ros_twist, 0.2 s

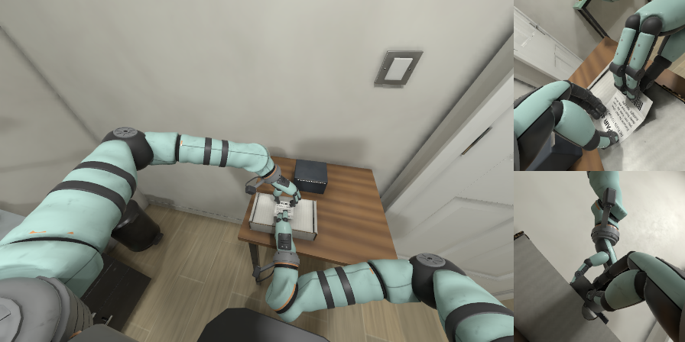R 431 44 873, 86 8 -50, 49 14 86, 0, tips 13 35 103, 17 43 105, 5 42 105. L 488 46 867, 0 0 -100, -8 100 0, 31, tips 13 -17 104, 18 -61 105, 3 -60 105. Base. Camera 152 25 1352, 67 23 -71, 28 -96 -4

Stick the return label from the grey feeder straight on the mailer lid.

right_twist: {linear: {x: 0.000, y: -0.001, z: 0.006}, angular: {x: 0.00, y: 0.00, z: 0.00}}
right_gripper: {position: 0.000}
right_thumb: {thumb_x: -0.001, thumb_y: -0.040, thumb_z: 0.014}
right_index: {index_x: 0.003, index_y: 0.035, index_z: 0.011}
right_middle: {middle_x: 0.001, middle_y: 0.026, middle_z: 0.009}
left_twist: {linear: {x: 0.000, y: 0.000, z: 0.000}, angular: {x: 0.00, y: 0.00, z: 0.00}}
left_gripper: {position: 0.030}
left_thumb: {thumb_x: 0.000, thumb_y: 0.000, thumb_z: 0.000}
left_index: {index_x: 0.000, index_y: 0.000, index_z: 0.000}
left_middle: {middle_x: 0.000, middle_y: 0.000, middle_z: 0.000}
cmd_vel: {linear: {x: 0.000, y: 0.000}, angular: {z: 0.00}}
